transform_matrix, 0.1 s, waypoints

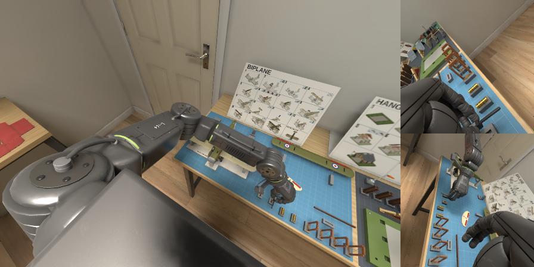R 301 -450 1045, 0 0 -100, 50 87 0, 50, tips 13 8 104, 20 70 105, 5 70 105, -8 34 55, -18 33 50. L 382 -133 856, 0 1 -100, -1 100 1, 3, tips 12 -31 104, 20 -46 106, 5 -47 105, -8 -35 48, -18 -33 44. Base. Head 32 53. Camera 116 37 1435, 52 32 -79, 52 -85 0
right matrix: -0.866 0.500 -0.005 0.301 0.500 0.866 -0.002 -0.450 0.003 -0.005 -1.000 1.045; gripper: 0.050; thumb: 0.013 0.008 0.104; index: 0.020 0.070 0.105; middle: 0.005 0.070 0.105; ring: -0.008 0.034 0.055; little: -0.018 0.033 0.050
left matrix: -1.000 -0.007 -0.003 0.382 -0.007 1.000 0.010 -0.133 0.003 0.010 -1.000 0.856; gripper: 0.003; thumb: 0.012 -0.031 0.104; index: 0.020 -0.046 0.106; middle: 0.005 -0.047 0.105; ring: -0.008 -0.035 0.048; little: -0.018 -0.033 0.044
base: 0.000 0.000 0.000
head: 0.552 0.916

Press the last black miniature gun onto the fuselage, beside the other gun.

right matrix: -0.864 0.503 0.000 0.301 0.503 0.864 -0.004 -0.450 -0.003 -0.004 -1.000 1.045; index: 0.019 0.071 0.105; middle: 0.006 0.070 0.105
left matrix: -1.000 -0.007 -0.005 0.383 -0.007 1.000 0.011 -0.133 0.005 0.011 -1.000 0.866; gripper: 0.000; thumb: 0.015 -0.042 0.100; index: 0.018 -0.040 0.103; middle: 0.005 -0.042 0.103; ring: -0.008 -0.035 0.049
base: 0.000 0.000 -0.001
head: 0.544 0.915
